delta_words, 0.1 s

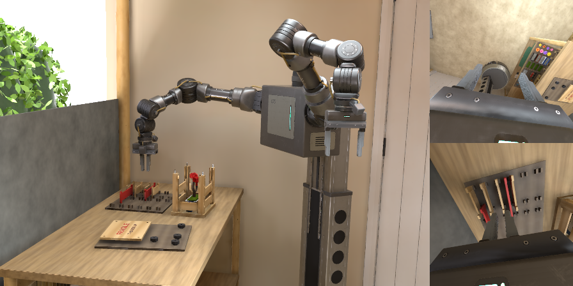R -318 475 2279, 1 100 0, 98 -1 -20, 16. L 380 235 1419, 1 100 0, -100 1 7, 80. Base. Camera 618, 0 15 99, 100 -2 0

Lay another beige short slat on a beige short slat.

R left 30 down 31 away 20 tipleft 1 L right 0 tipaway 0
